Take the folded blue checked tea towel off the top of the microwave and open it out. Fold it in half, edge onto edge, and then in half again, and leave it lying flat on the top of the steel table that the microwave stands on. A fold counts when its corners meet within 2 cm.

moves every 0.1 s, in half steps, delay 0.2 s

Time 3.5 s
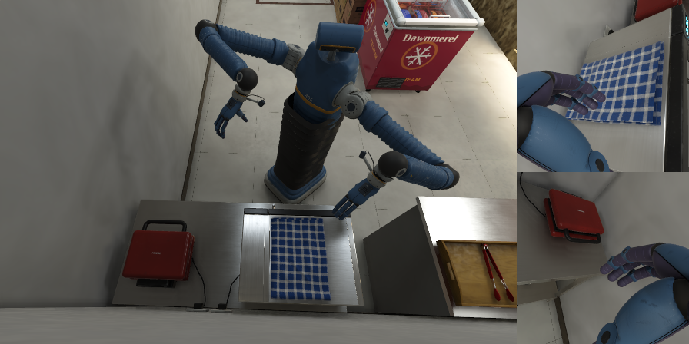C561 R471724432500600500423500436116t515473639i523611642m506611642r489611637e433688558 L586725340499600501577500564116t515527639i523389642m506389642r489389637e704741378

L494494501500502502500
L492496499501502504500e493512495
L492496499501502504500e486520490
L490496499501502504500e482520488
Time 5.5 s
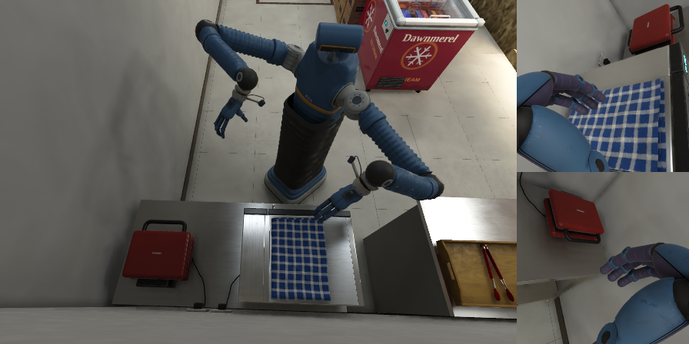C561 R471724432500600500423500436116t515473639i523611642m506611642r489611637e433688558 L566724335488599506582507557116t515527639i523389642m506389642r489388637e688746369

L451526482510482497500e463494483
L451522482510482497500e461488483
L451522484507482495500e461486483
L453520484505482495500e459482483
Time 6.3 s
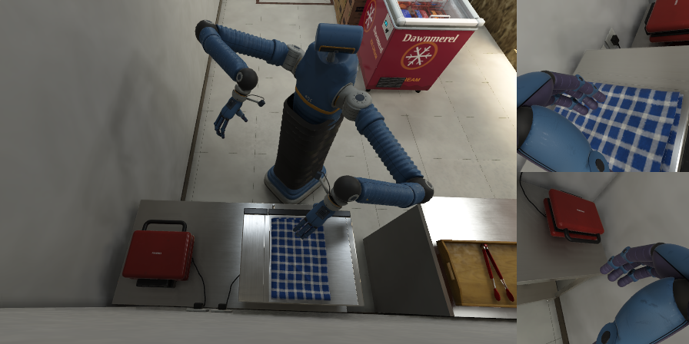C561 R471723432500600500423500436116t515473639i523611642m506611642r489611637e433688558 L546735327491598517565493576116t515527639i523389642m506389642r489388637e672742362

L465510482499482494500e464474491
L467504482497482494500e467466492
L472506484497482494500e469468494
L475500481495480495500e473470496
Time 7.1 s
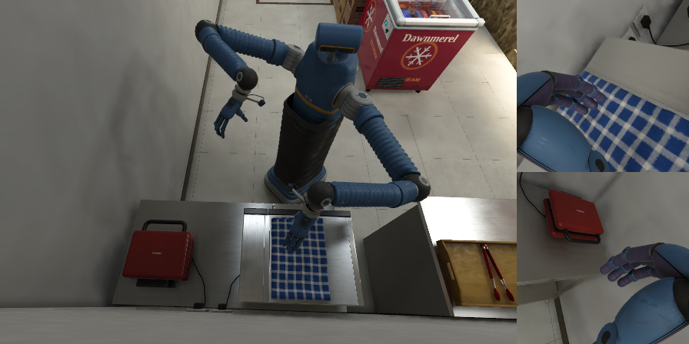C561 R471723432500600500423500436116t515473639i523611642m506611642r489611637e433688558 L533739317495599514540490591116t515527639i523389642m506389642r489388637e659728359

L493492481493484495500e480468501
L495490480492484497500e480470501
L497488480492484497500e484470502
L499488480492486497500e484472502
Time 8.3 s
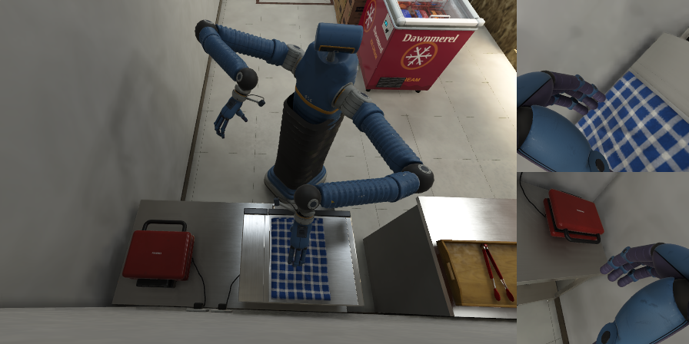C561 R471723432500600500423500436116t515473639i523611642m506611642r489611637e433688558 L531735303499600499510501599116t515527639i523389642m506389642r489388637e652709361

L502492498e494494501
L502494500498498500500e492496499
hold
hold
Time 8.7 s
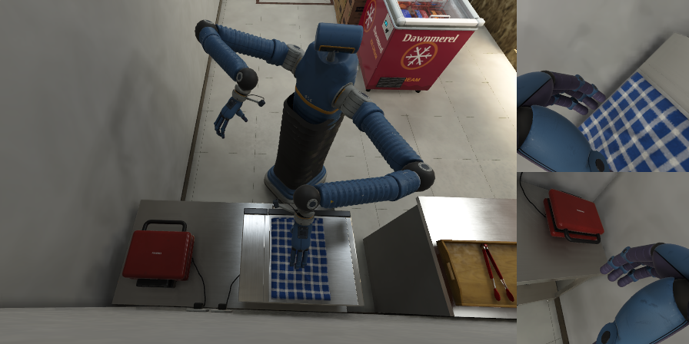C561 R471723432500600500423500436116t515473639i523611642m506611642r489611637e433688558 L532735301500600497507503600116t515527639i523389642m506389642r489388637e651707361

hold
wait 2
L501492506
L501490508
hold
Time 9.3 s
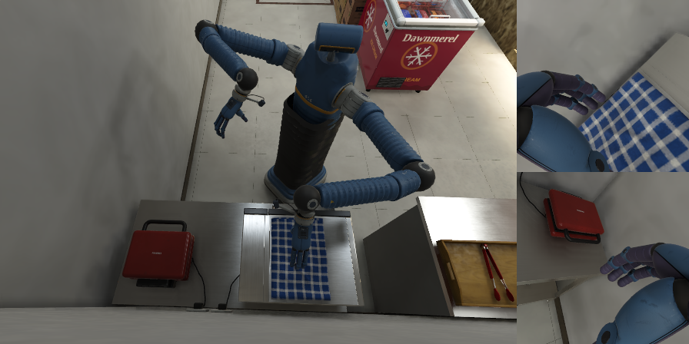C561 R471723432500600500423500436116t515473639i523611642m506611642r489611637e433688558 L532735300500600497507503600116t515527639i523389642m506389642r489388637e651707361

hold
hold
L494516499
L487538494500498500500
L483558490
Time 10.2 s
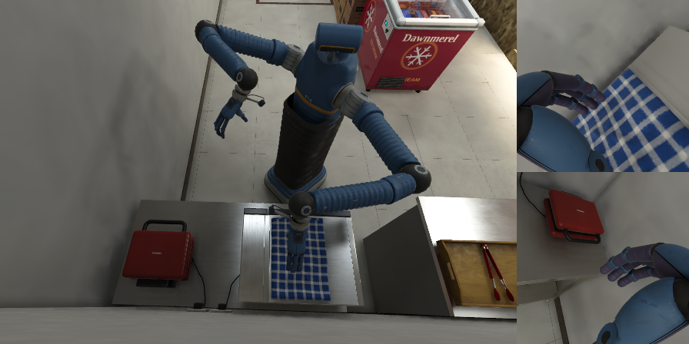C561 R471724432500600500423500436116t515473639i523611642m506611642r489611637e433688557 L529746298500600497505503600116t515527639i523389642m506389642r489388637e649710360

L496542501
L498520502498498500500
L501504504
L501496504
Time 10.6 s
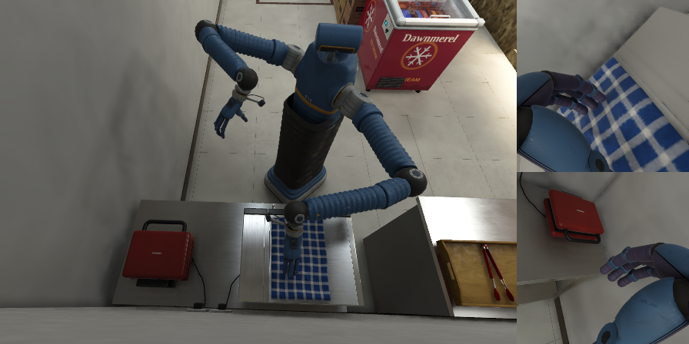C561 R471723432500600500423500436116t515473639i523611642m506611642r489611637e433688558 L527760297500600497504503600116t515527639i523389642m506389642r489388637e647714359

hold
hold
L501496504
L501498504
L501500504
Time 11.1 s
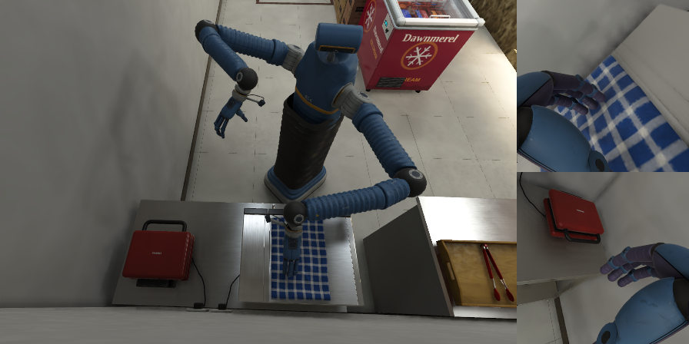C561 R471724432500600500423500436116t515473639i523611642m506611642r489611637e433688558 L527761297500600496503504600116t515527639i523389642m506389642r489388637e647715359

hold
L501498504
L501500504
hold
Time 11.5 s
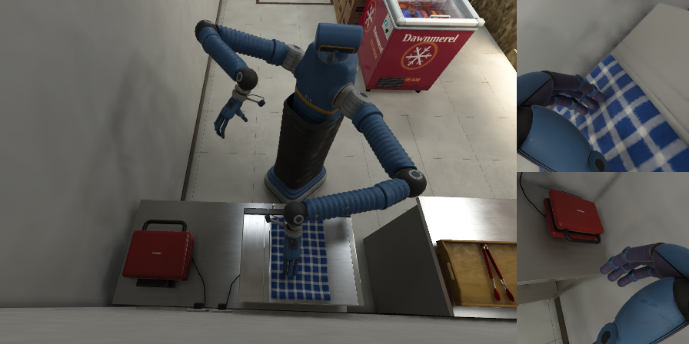C561 R471724432500600500423500436116t515473639i523611642m506611642r489611637e433688558 L527761297500600496503504600116t515527639i523389642m506389642r489388637e647715358

L501498504
hold
hold
hold
L492498503
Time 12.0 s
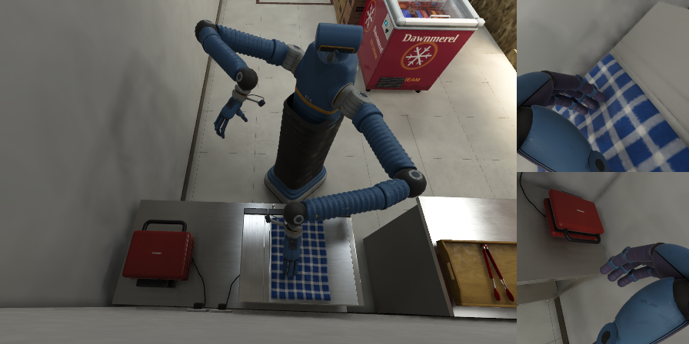C561 R471724432500600500423500436116t515473639i523611642m506611642r489611637e433688558 L527762297500600496503504600116t515527639i523389642m506389642r489388637e648715358

L482498502
L472498504
L468498504
L469500506
L470500504
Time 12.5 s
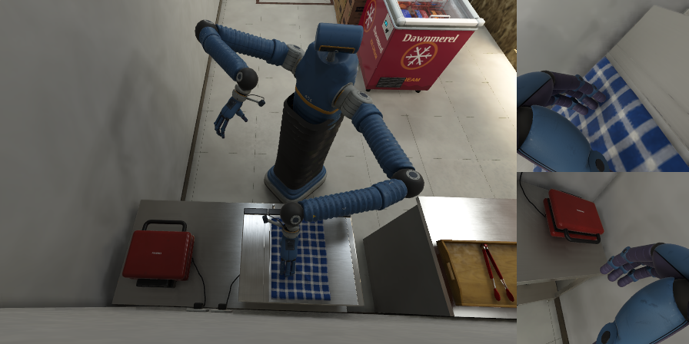C561 R471723432500600500423500436116t515473639i523611642m506611642r489611637e433688558 L524762297500600496503504600116t515527639i523389642m506389642r489388637e644715358

L478498503
L488496504
hold
hold
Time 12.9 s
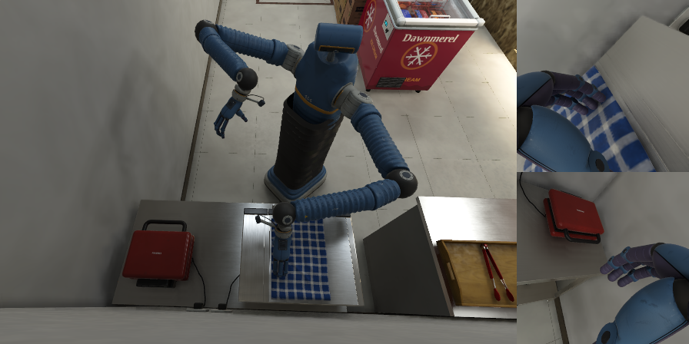C561 R470724432500600500423500436116t515473639i523611642m506611642r489611637e433688558 L517763297500600496503504600116t515527639i523389642m506389642r489388637e638715358

hold
L501498504
L501502504
L501506504
L501506504
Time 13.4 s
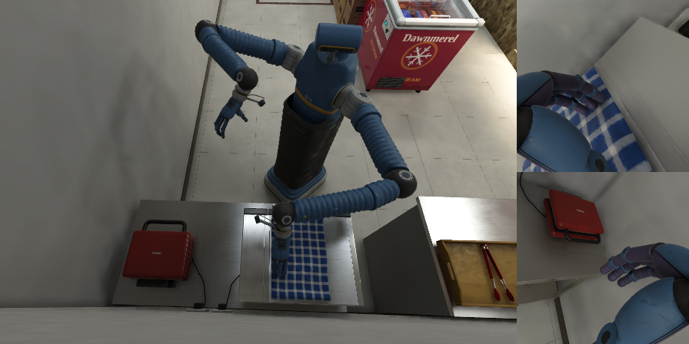C561 R471723432500600500423500436116t515473639i523611642m506611642r489611637e433688558 L517763297500600496503504600116t515527639i523389642m506389642r489388637e638715357

L501494504
hold
hold
hold
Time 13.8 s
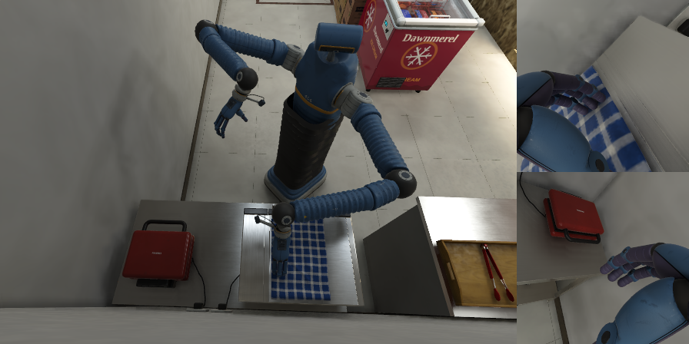C561 R471723432500600500423500436116t515473639i523611642m506611642r489611637e433688558 L517764297500600497503503600116t515527639i523389642m506389642r489388637e638715357

hold
hold
L497496505500500500500
L488498504
L478498505
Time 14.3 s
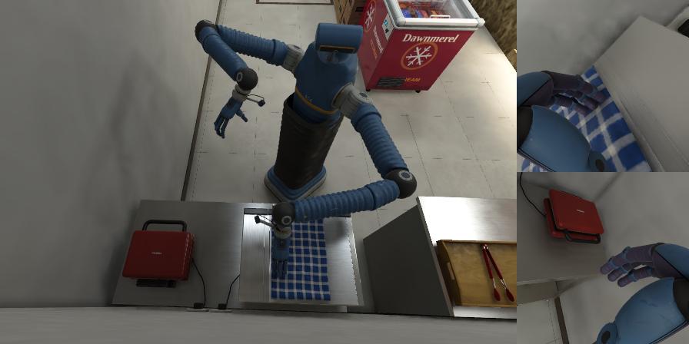C561 R471723432500600500423500436116t515473639i523611642m506611642r489611637e433688558 L517764297500600497503503600116t515527639i523389642m506389642r489388637e638715357

L475498505
L472498504t501499500
L472498504
L472498504
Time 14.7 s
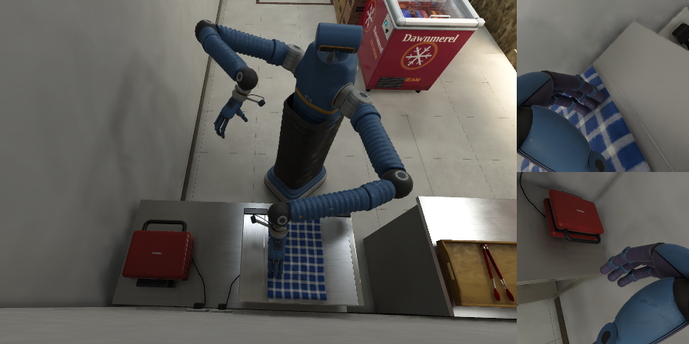C561 R471723432500600500423500436116t515473639i523611642m506611642r489611637e433688558 L513764297500600497503503600116t515527639i523389642m506389642r489388637e634715357

L472498504
L476498505
Lt502499501
L497498505
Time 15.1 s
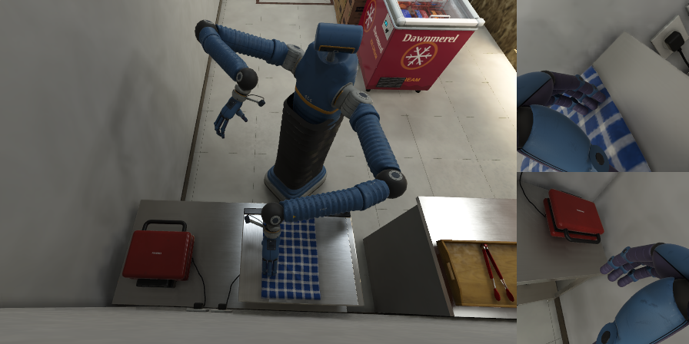C561 R471724432500600500423500436116t515473639i523611642m506611642r489611637e433688557 L507764297500600497503503600116t515527638i523389642m506389642r489388637e628715357

hold
Lt501499500
L494498503
L482500504t501500500
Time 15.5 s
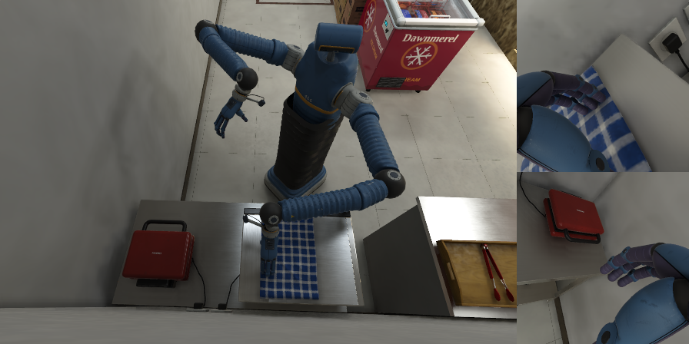C561 R471723432500600500423500436116t515473639i523611642m506611642r489611637e433688557 L506764297500600497503503600116t516527639i523389642m506389642r489388637e627715357

L471500506
L463498507t500501500
L458498506
L458498506498500502500
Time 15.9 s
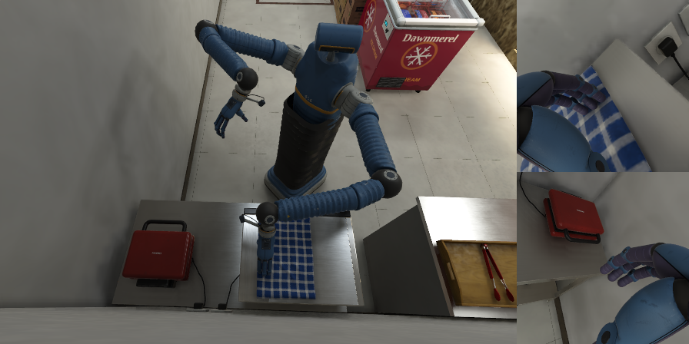C561 R471723432500600500423500436116t515473639i523611642m506611642r489611637e433688558 L502764298500600497503503600116t515528638i523389642m506389642r489388637e624715357

L459498508
L459500508m501499501
L461500507t501499500
L461498507
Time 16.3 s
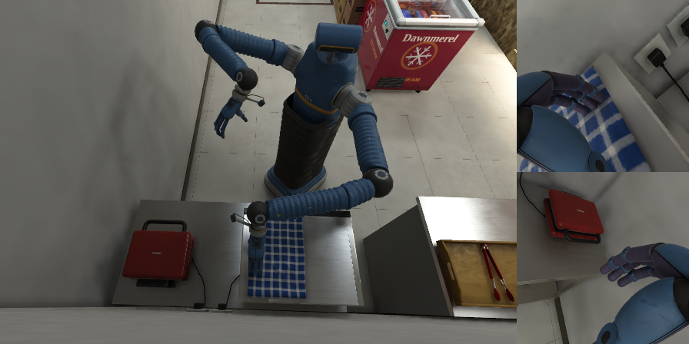C561 R471724432500600500423500436116t515473639i523611642m506611642r489611637e433688557 L493764298499600497503503600116t515528638i523389642m506390642r489388637e616715358

L466500505
L480500505
hold
Lt501499501m500500499
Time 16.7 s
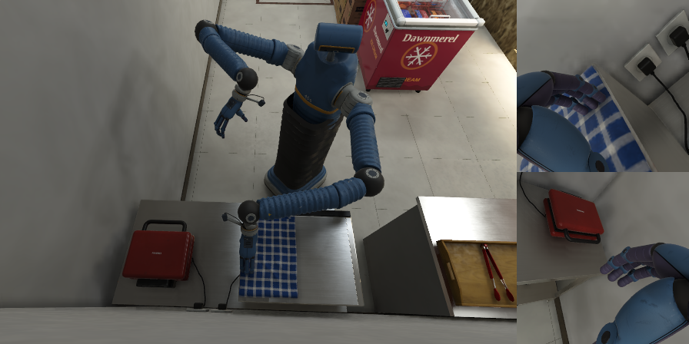C561 R470724432500600500423500436116t515473639i523611642m506611642r489611637e433688557 L485764299499600497503503600116t515528638i523389642m506388643r489388637e607715359

Lt501498501
hold
hold
Lm500501500
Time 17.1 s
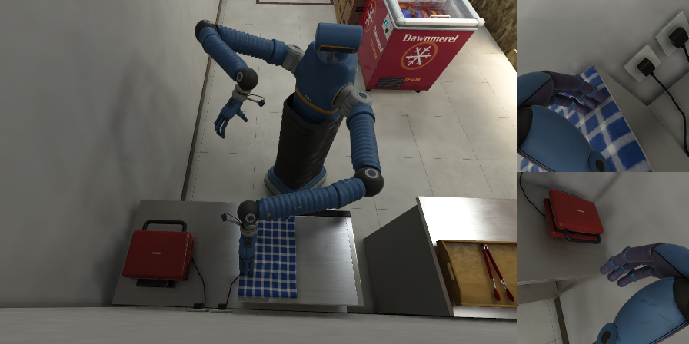C561 R471723432500600500423500436116t515473639i523611642m506611642r489611637e433688557 L485764299499600497503503600116t516527639i523389642m506388642r489388637e607715359

Lt500498501
Lm500501501
Lt501497501
hold
Lt501496501
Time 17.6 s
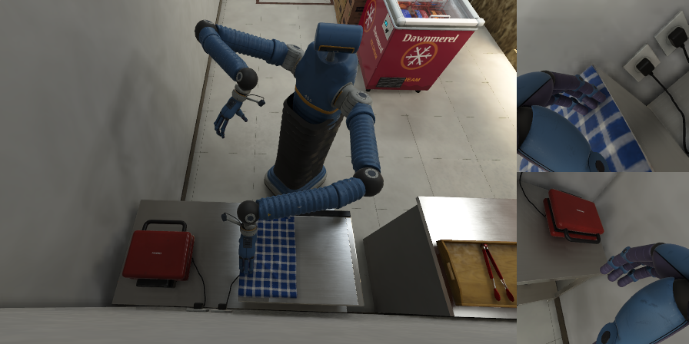C561 R471724432500600500423500436116t515473639i523611642m506611642r489611637e433688557 L485764299499600497503503600116t515527639i523389642m506389642r489388637e607715359

Lm499501500
Lt500497501
Lt500497501
Lm500501500
Lt500497501
Lt500497501
hold
Lt500497501
hold
Lt500498501
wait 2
Lt500499500
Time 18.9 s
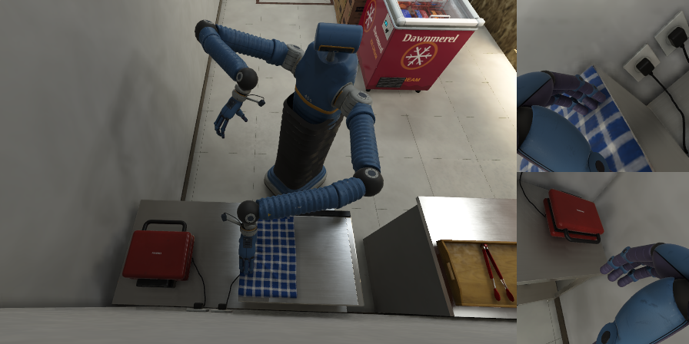C561 R471723432500600500423500436116t515473639i523611642m506611642r489611637e433688557 L485764299499600497503503600116t516522640i523389642m506389642r489388637e607715359

hold
Lt499500500
Lm501500500
hold
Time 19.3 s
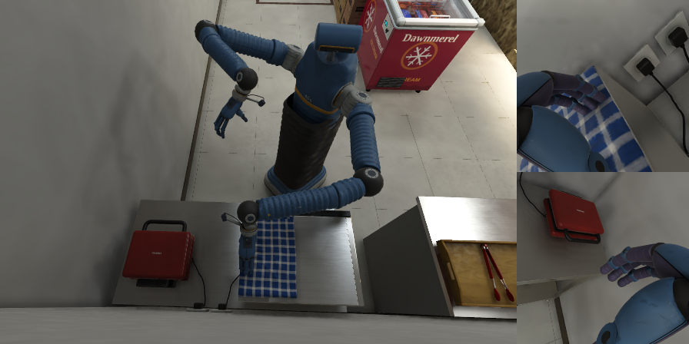C561 R471724432500600500423500436116t515473639i523611642m506611642r489611637e433688557 L485764299499600497503503600116t515524640i523389642m506389642r489388637e607715359

Lt500499500
Lt500499500
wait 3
Lm499500500
Lt501499501
hold
Lt501498501
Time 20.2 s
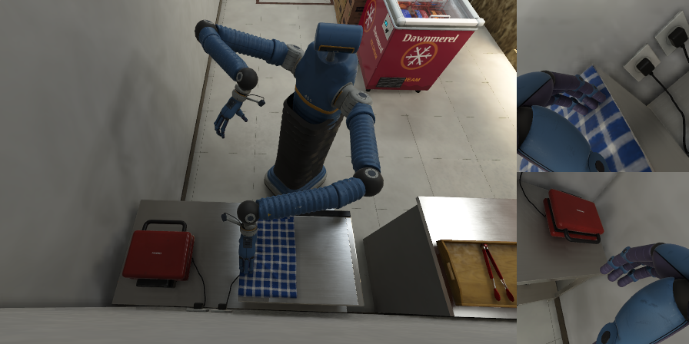C561 R471723432500600500423500436116t515473639i523611642m506611642r489611637e433688557 L485764299499600497503503600116t515524640i523389642m507389642r489388637e607715359

hold
Lt500499500
Lm500500501
hold
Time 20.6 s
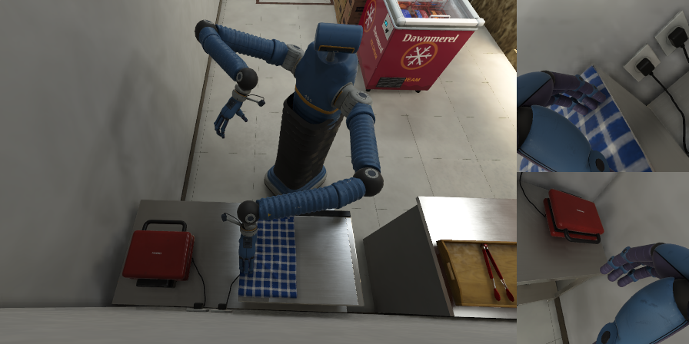C561 R471723432500600500423500436116t515473639i523611642m506611642r489611637e433688557 L485764299499600497503503600116t516524640i523389642m506389642r489388637e607715359

hold
hold
R505498491500494500500t500501500i500499500m500499500r500499500 L502476502498500498500t500494502i500501500m500502500r500501500
R511498478500488500500t500504502i500496500m500495500r500496500 L506452503t500490502i500505500m500505499r500504500
R525502458498480500500t500507503i500492500m500492500r500492500 L523430507t499489503i500508500m500508499r500508500e511472505
